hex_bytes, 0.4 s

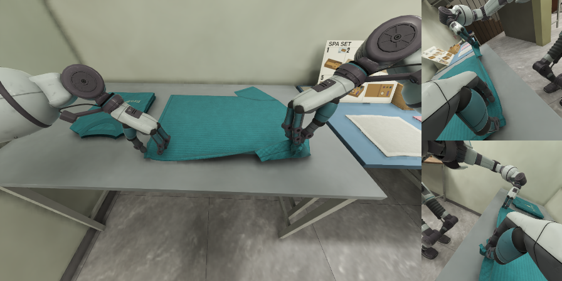R 256 290 293, -1 98 -19, -100 0 3, 0, tips 23 49 154, 30 63 154, 11 62 155. L -213 383 330, 0 100 -5, -100 0 3, 39, tips 21 -28 153, 30 -88 154, 6 -87 154. Base. Head 2 46. Camera 1223, 0 72 70, 100 0 0

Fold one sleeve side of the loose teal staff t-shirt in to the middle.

800800800800800800FFF8008008008008008008008008008137FF88980378C819AB7800800800800800800800800800800800800800800
